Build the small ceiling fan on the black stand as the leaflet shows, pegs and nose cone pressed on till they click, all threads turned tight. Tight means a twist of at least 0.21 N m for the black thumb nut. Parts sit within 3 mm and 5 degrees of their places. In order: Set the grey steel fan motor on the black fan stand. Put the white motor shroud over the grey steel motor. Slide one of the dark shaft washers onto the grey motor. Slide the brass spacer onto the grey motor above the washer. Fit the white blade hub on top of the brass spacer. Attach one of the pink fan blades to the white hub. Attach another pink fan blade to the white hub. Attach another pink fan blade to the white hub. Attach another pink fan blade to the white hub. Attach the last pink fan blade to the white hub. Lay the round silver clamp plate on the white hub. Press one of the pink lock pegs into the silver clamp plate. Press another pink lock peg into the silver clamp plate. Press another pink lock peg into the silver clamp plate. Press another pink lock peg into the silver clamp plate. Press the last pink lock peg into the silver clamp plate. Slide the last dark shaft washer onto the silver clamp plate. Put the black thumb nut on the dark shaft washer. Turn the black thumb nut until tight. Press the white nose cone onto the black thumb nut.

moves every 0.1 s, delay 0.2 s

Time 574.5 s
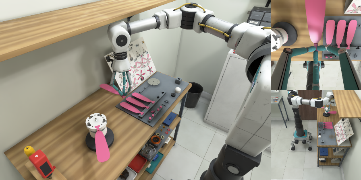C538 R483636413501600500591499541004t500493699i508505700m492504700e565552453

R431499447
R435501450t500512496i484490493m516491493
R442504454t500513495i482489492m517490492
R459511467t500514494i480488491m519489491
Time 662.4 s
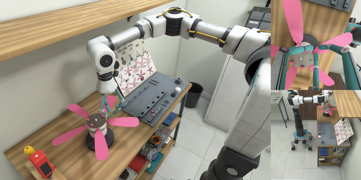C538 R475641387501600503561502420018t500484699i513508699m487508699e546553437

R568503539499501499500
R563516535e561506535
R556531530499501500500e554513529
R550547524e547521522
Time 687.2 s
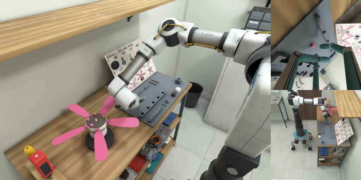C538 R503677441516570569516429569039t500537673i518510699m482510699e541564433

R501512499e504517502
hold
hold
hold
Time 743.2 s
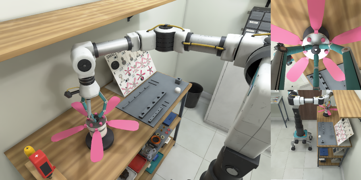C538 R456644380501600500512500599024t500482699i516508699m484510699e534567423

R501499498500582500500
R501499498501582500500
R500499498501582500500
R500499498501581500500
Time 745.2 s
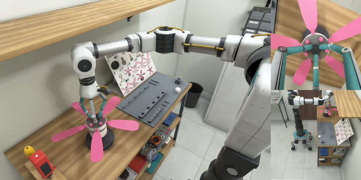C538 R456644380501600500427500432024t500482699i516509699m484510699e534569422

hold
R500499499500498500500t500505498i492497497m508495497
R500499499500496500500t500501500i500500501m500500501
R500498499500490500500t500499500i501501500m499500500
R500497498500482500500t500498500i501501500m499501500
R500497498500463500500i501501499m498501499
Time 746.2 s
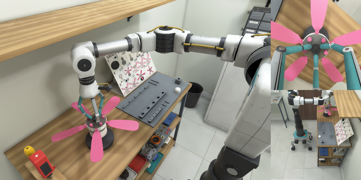C538 R456644380501600500454500411030t500478699i518510699m481511699e534569422

R500499499500419500500
R500499498500419501500
R500499498500418501500t500499500
R501499498500418501500
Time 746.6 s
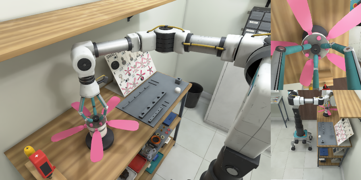C538 R456643380501600499537499407033t500478699i520511699m480512699e534568423

R501499499500418500500
R500499499500419500500t500500501
R500499499499419500500
R500499498499418500500
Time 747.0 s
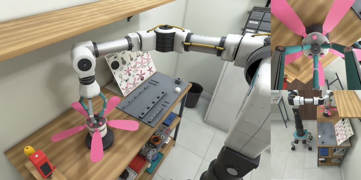C538 R456643380501600500598499481033t500477699i520511699m480512699e534567423

R501499498499418500500
R501499499500418500500
R501499498500419501500
R500499498499419501500
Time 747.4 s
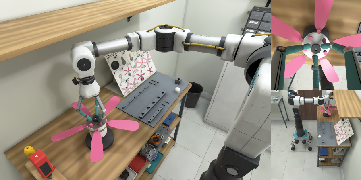C538 R456643380501600500583499555033t500477700i520511699m480512699e534567422

R500499499499419500500
R500499499499418500500
R500499499500418500500
R501499498500418500500
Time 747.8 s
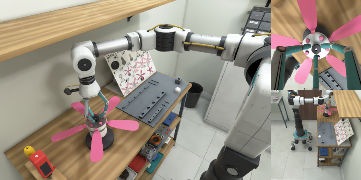C538 R456643380501600500510500600033t500477700i520511699m480512699e534567423

R501499498500418500500
R501500498499419500500
R500501499499422500500
R500501499499437500500
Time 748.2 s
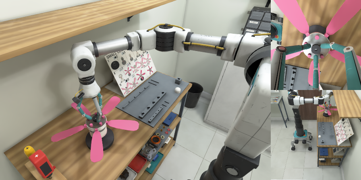C538 R456643380501600500421501562033t500477700i520511699m480512699e534566422

R500501499500455500500
R500501498500474500500
R500500498
hold
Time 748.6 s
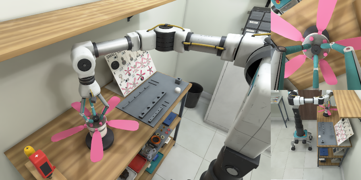C538 R456644380501600500400501504033t500477700i520511699m480512699e534567422

R501499499
hold
hold
R500499499500502500500t500503500i498499500m502499500
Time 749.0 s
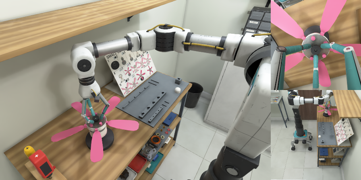C538 R456644380501600500400501493033t500477700i520511699m480512699e534567422

R500499499500504500500t500506500i496498500m504498500
R500499499500510500500
R500499498500518500500t500501499i496498500m504498500
R500499498501537500500t500503499i497499499m503498499
R500499498501556500500t500509497i491496497m508494497
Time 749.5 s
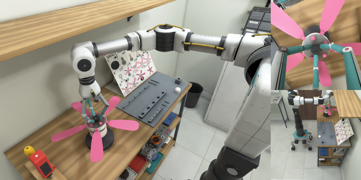C538 R456644380501600499400501499027t500481700i518510699m482511699e534567423

R500499499501571500500t500513496i486493495m513491495
R500499499501578500500t500514496i485492495m515490495
R500499499501581500500m515490494
R500499499501582500500
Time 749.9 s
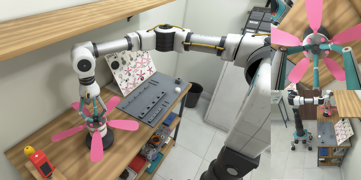C538 R456644380501600500411501546025t500482699i517509699m483510699e534567422

R501499499501582500500i485493494m514490494
R501499499501582500500
R501499499501581500500
R501499499500581500500
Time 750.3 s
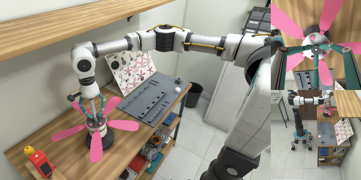C538 R455644380501600500490500599024t500482699i517509699m484510699e534567422

R501499499500581500500
R501499499501582500500
R501499499501582499500
R501499498501582499500e500506498
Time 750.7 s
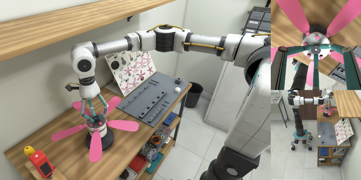C538 R455644380501600499570500571024t500482699i517509699m484510699e534567423

R501499498501582500500
R501499498501582500500i484493495m513489495
R501499498501582500500
R501499498500582500500
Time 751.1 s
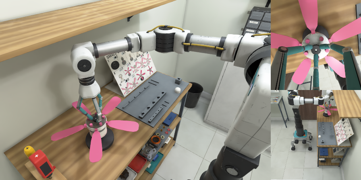C538 R456644380501600500600499501024t500482699i516509699m484510699e534568423

R500499498500581500500
R500499498500581499500
R500499498501581499500
R500499498501582499500
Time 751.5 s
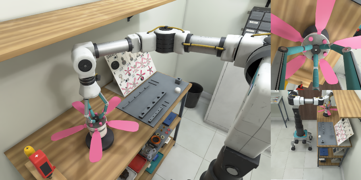C538 R456644380500600500563500423024t500482699i516509699m483509699e534569423

R501499498501582500500
R501499498501579500500
R500499498500564500500t500512496i486492495m515491494
R500499498500545500500
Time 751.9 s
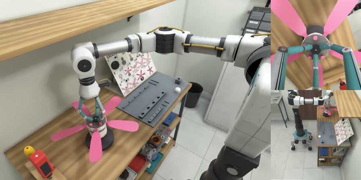C538 R456644380501600500480500402024t500482699i516509699m483509699e534569422

R500499498500526500500
hold
hold
hold
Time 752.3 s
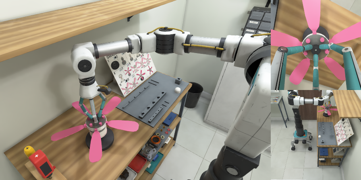C538 R456644380501600500428500431024t500482699i516509699m483509699e534570422

hold
hold
R500499498500498500500t500506499i493496498m507495498
R500499498500496500500t500501500i500500501m500500501
R500498499500490500500t500499500i501500500m499501500
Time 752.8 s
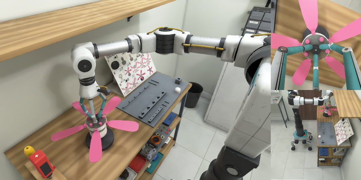C538 R456644380501600500427500432024t500482699i516509699m483509699e534570422

R500498499500482500500t500499500i501501500m499501500
R500497499500463500500t500498499i502501499m499501499
R500497499500444500500
R501497499500429500500
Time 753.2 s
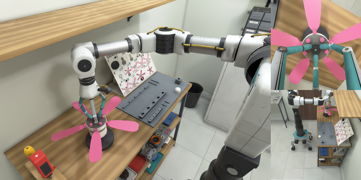C538 R456644380501600500436500423028t500480700i517510699m482510700e534570422

R501498499500422500500t500499500
R501499499500420500500t500499501i501501501m499501501
R500499499499419500500t500499501
R500499498499419500500
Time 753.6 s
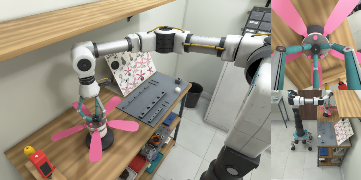C538 R456644380501600500505500400031t500478699i519511699m481511699e534569422

R500499498499418500500
R501499498500418501500
R501499499500418501500
R501499499500418501500
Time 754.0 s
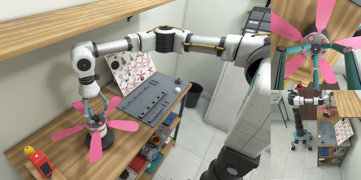C538 R456644380501600500580499440033t500477700i520512700m480512700e534568422

R500499499499419500500
R500499498499419500500
R500499498499419500500
R500499498500418501500
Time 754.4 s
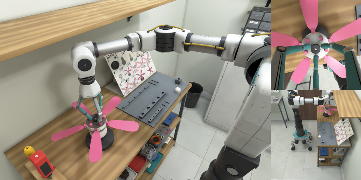C538 R456644380501600500597499525033t500477700i520512700m480512700e534568423

R500499499500418501500
R500499499500418500500
R501499499500418500500
R501499499499419500500
